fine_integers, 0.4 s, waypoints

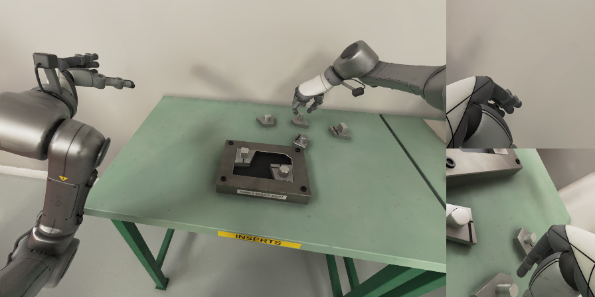R 818 -287 67, 34 -10 -93, -1 99 -11, 17, tips 15 27 134, 16 75 136, 7 47 80, -11 44 71. L 601 263 302, 83 -50 -23, -54 -83 -16, 104, tips 9 10 133, 25 -112 135, 7 -113 135, -11 -113 131. Base. Camera 139 1 488, 74 1 -67, 2 -100 0
81753,-28683,6673,-461,27868,-1528,1749,1469,2721,13444,1622,7513,13561,702,4667,7992,-1056,4362,7127,60084,26336,30188,21607,-7980,17850,10370,877,990,13310,2492,-11246,13485,652,-11253,13532,-1134,-11317,13131,0,0,0

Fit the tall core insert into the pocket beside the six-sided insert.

82683,-28848,4355,-458,27866,-1519,579,1628,3479,13444,1730,6555,13566,684,4682,7976,-1056,4362,7137,60212,26319,30130,21603,-7979,17854,10370,878,986,13311,2493,-11249,13484,652,-11251,13532,-1134,-11317,13131,-13,-8,-1
